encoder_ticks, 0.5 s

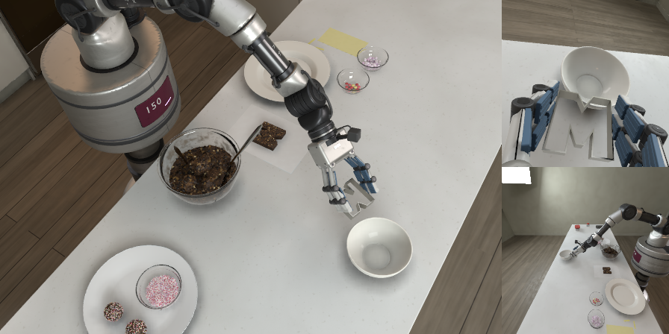R joints -7 65 75 -103 23 -63, 783 -1 1026, 71 -29 -64, -30 -95 10, 74. Torso joints 216. Camera 982 -589 2027, -37 43 -82, 83 56 -8
1964,2787,2897,873,2309,1333,74,216

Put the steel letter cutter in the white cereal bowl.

2060,2924,2615,1056,2140,1053,65,216
